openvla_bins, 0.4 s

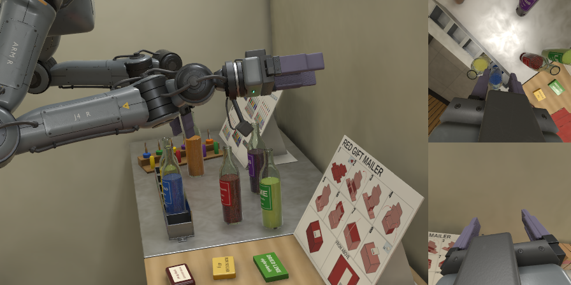R 173 -128 1091, 99 -13 -1, -3 -16 -99, 94. L -88 -31 1771, 20 88 43, 72 17 -68, 44. Base. Camera 788, -9 -94 -32

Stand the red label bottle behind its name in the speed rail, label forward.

128 128 128 128 128 128 255 168 130 102 132 178 145 118 128 128 128
